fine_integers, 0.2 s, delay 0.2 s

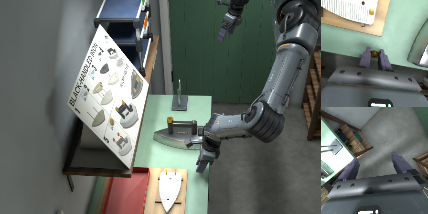R 245 -370 1021, 27 0 -96, -47 -87 -13, 94. L 353 313 841, 29 1 -96, 2 -100 0, 25. Base. Camera 325 1468 2178, 11 -74 -66, -99 -9 -6
24515,-36980,102134,-29498,7660,-4125,9400,35303,31280,84093,-31040,-354,-4624,2493,0,0,0

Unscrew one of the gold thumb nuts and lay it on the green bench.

24524,-36985,102148,-29496,7660,-4120,9400,35918,30097,83274,-31385,-28,334,4,0,-1,0
